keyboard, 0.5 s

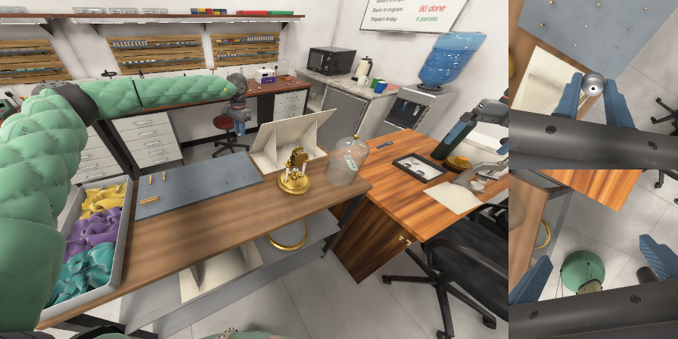R 656 281 427, 0 100 1, 89 0 -47, 110. L -69 402 720, 0 100 1, -69 0 73, 28. Base. Head 4 41. Camera 603, 0 66 75, 100 0 0

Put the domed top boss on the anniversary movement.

L> d60 r44 s78 q19 x8
